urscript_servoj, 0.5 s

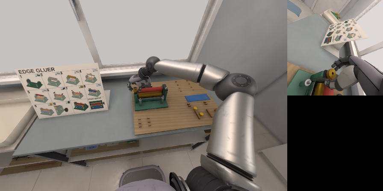R joints 117 37 63 90 -54 -48 -25, 537 -24 920, -1 -2 -100, 42 91 -2, 35, tips 12 16 105, 20 63 105, 6 63 105, -8 34 56. Torso joints 660. Base. Head -8 49. Camera 128 -14 1330, 65 -10 -75, -15 -99 0
servoj([2.0495, 0.6386, 1.1081, 1.5686, -0.9367, -0.8329, -0.4349])
rq_move(146)
set_thumb([0.012, 0.016, 0.105])
set_index([0.020, 0.063, 0.105])
set_middle([0.006, 0.063, 0.105])
set_ring([-0.008, 0.034, 0.056])
set_torso([0.660])
set_base([0.000, 0.000, 0.0000])
set_head([-0.1479, 0.8486])

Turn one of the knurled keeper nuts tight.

servoj([1.7687, 0.2834, 1.3814, 0.8225, -0.7048, -1.7045, -1.6894])
rq_move(188)
set_thumb([0.012, 0.022, 0.105])
set_index([0.020, 0.057, 0.105])
set_middle([0.006, 0.056, 0.105])
set_base([0.000, 0.000, -0.0001])
